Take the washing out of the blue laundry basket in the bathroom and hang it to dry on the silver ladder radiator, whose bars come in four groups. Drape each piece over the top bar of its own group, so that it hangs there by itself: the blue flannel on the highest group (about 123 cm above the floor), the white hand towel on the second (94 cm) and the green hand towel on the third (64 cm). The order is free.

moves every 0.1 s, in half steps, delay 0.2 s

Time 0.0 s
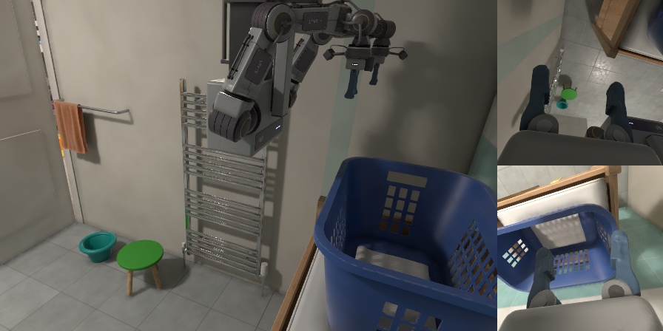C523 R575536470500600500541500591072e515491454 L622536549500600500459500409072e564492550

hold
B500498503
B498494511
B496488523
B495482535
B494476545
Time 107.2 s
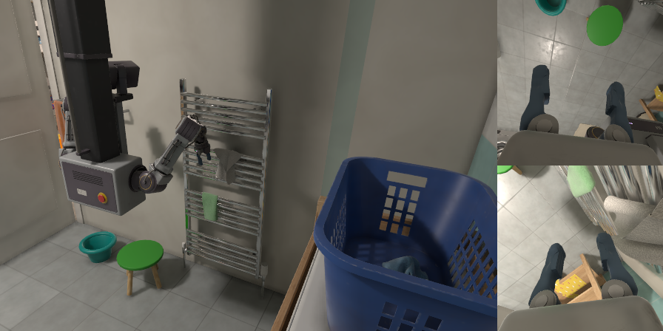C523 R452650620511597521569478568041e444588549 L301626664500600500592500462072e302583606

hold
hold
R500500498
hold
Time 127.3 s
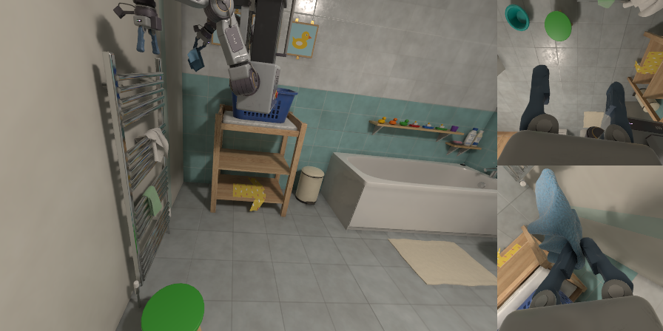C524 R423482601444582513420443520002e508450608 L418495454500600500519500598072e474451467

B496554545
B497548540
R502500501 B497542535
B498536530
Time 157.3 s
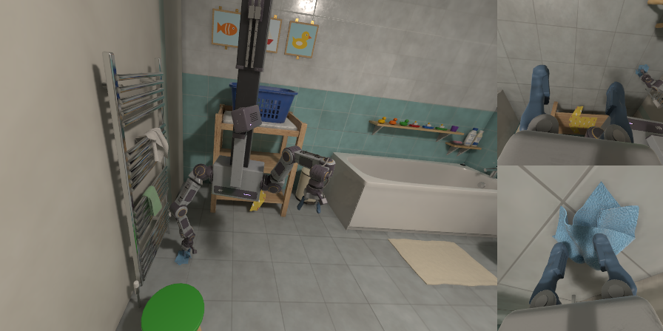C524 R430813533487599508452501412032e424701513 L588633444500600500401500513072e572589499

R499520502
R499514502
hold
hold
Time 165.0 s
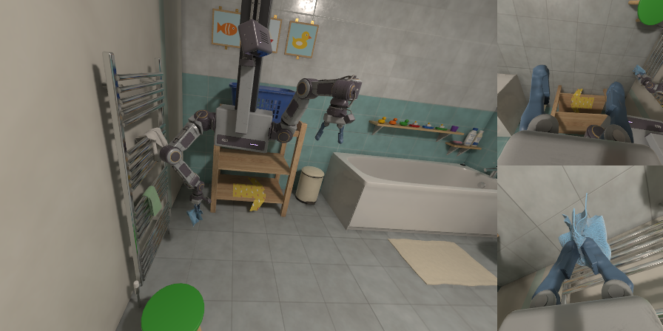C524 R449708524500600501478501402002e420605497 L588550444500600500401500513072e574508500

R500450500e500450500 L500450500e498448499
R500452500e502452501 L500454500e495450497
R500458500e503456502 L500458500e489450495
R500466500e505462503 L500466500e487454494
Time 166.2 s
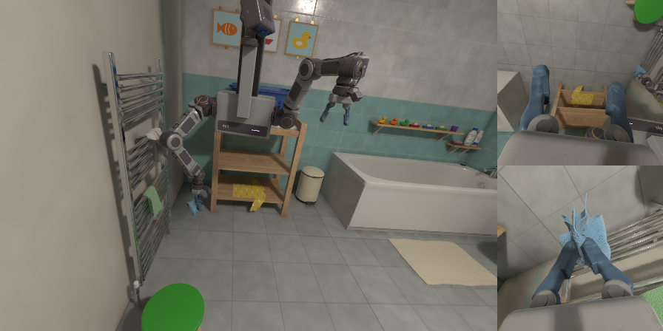C524 R449691524500600501478501402002e420587498 L588533444500600500401500513072e572490499

hold
R500498500 L500498500
R500490500e500490500 L500490500e499490502
R500478500e500478500 L500476500e499476502
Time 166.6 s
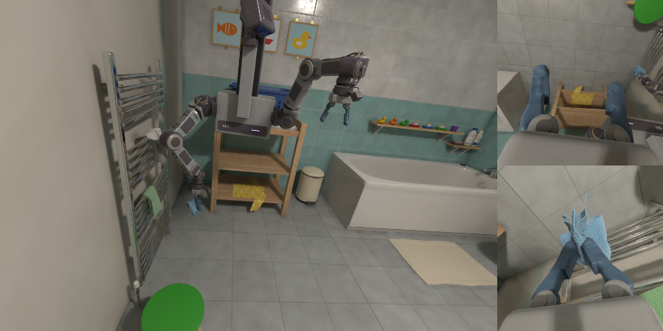C524 R449691524500600501478501402002e420587498 L588533444500600500401500513072e572490499

R500462500e502462501 L500462500e500460500
R500448500e498450499 L500448500e504452501
R500436500e495442497 L500438500e514448505
R500440500e497442498 L500438500e511448505
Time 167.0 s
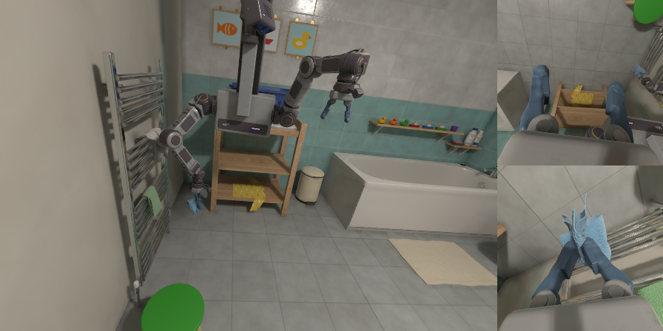C524 R449688524500600501478501402002e420584498 L588530444500600500401500513072e572486500

R500442500e498444499 L500442500e508448503
R500446500e500448500 L500446500e502448501
R500448500e500448500 L500448500e500448500
R500450500e500450500 L500448500e500448500
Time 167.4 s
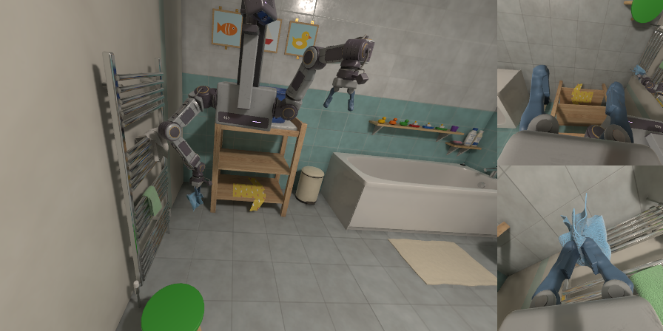C524 R449677524500600501478501402002e420574497 L588519444500600500401500513072e574477500

R500450500e500450500 L500450500e498448499
R500450500e502450501 L500450500e498448499
R500446500e500448500 L500448500e500448500
R500448500e500448500 L500448500e500448500
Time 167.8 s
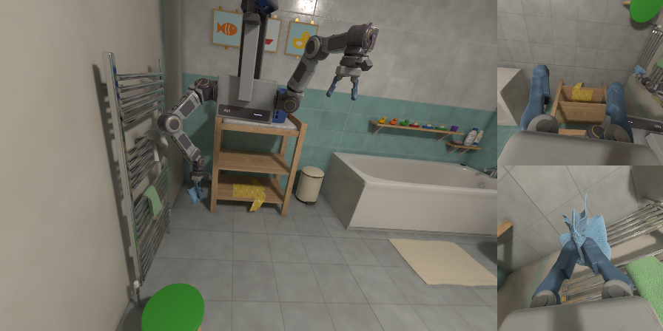C524 R449669524500600501478501402002e420565497 L588511444500600500401500513072e574468500

R500448500e500448500 L500448500e500448500
R500452500e502450501 L500450500e498448499
R500458500e503454502 L500458500e489448495
R500470500e505466503 L500470500e486458493
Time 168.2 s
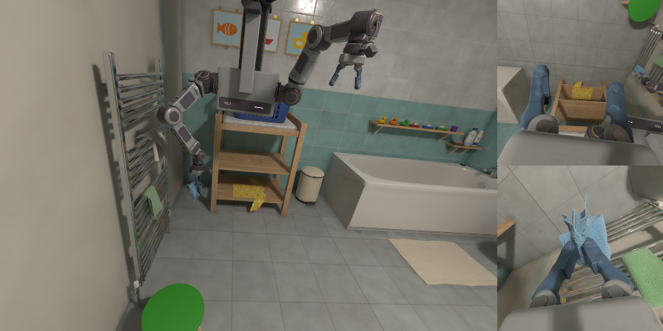C524 R449659524500600501478501402002e420555497 L588501444500600500401500513072e574459500

Le489476495
R500494500
L500498500
hold
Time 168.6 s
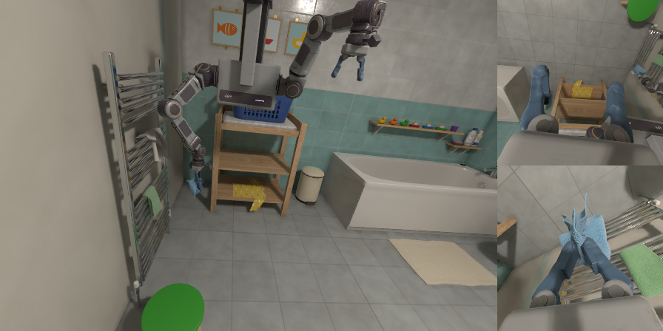C524 R449653524500600501478501403002e420549498 L588495444500600500401500513072e572451499

hold
hold
hold
R500490490
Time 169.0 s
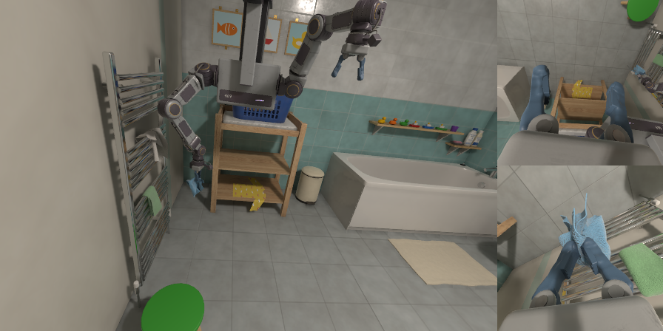C524 R449653524500600501478501402002e420549498 L588495444500600500401500513072e572451499

R499478477497498501500 L500500500
R497458454
R495440436496498502500
R495424419496498502500
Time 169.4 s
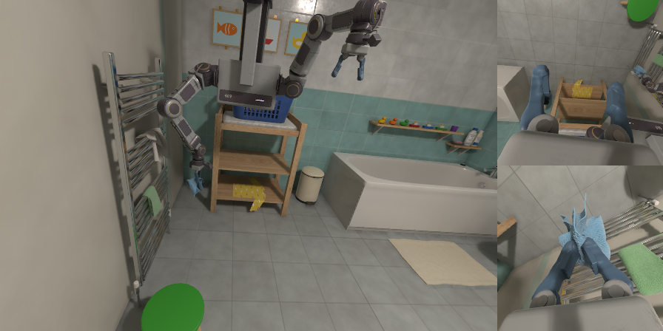C524 R449651523500600500478500402002e420547497 L588495444500600500401500513072e572451499

R496414410494498501500
R495408405
R495406405494500501500
R493408403494498501500
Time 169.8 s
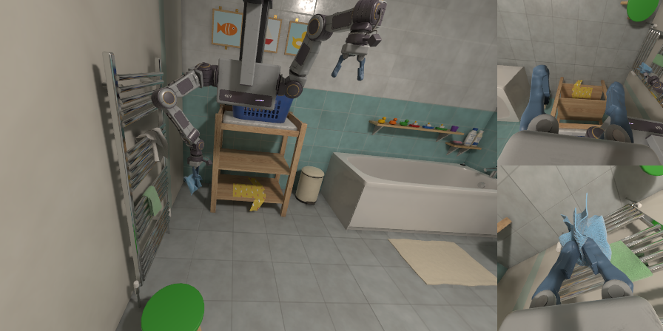C524 R448639510499600497479497402002e416535492 L588495444500600500401500513072e572451499

R493408403494498501500
R493408403496498502500
R494406402495498504500
R495406405495498504500
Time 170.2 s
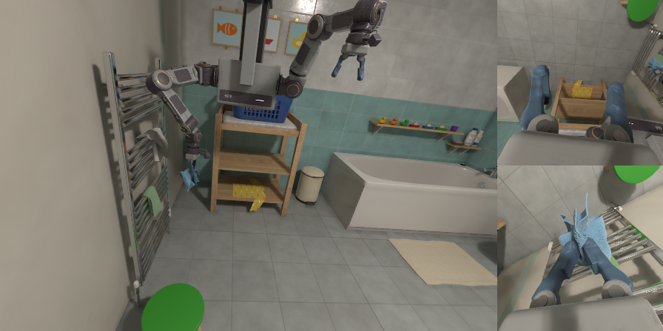C524 R447623493499600494480494402002e413519488 L588495444500600500401500513072e572451499

R495406405494498501500
R493402408494500501500
R493398411494500501500
R494394416493500503500
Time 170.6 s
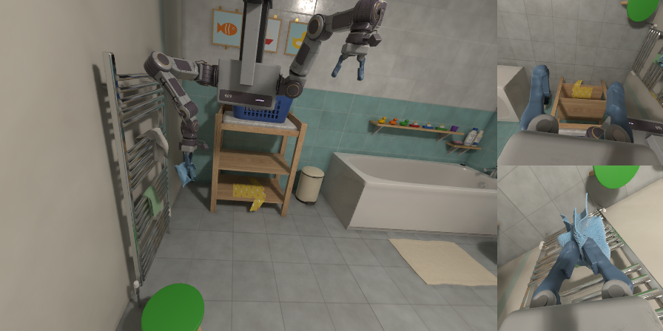C524 R446606477498600491481491402002e414503488 L588495444500600500401500513072e572451499

R496390425493498503500
R496384432492498502500e504434527
R496380439492500502500e500436532
R497376447492500502500
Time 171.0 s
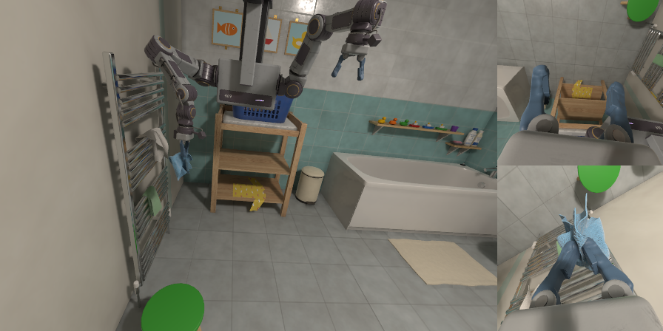C524 R445590463498599488482487402002e414489491 L588495444500600500401500513072e572451499

R497374454492500502500
R496372463491500503500
R496370471491500503500
R497368479491500503500
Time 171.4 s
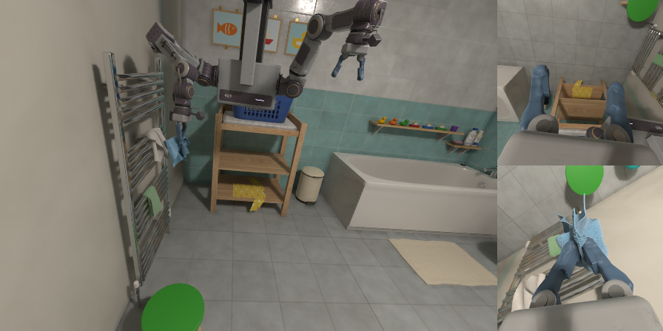C524 R445566452497598482482482403002e415478497 L588495444500600500401500513072e572451499

R498366484492500502500
R498366489492500502500
R500366490491500503500
R500366490491500503500
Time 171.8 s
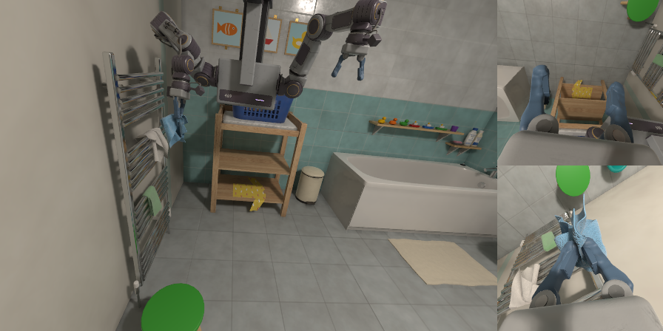C524 R444543448496597476483476405002e416467505 L588495444500600500401500513072e572451499

R498366492489500502500
R498366492490500500500
R498366492490500500500
R501372491492500502500
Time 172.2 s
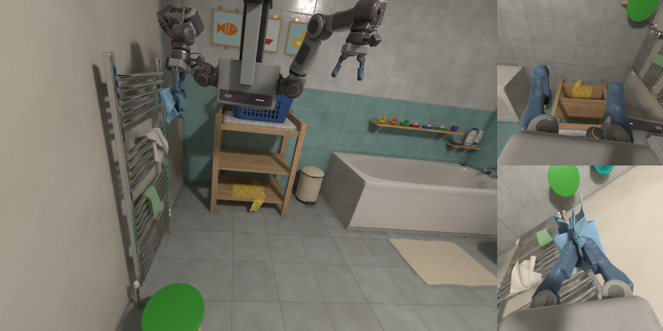C524 R444520446494595470483470406002e420459513 L588495444500600500401500513072e572451499

R500384493491500503500
R499412494
R501440496494500501500
R501468496
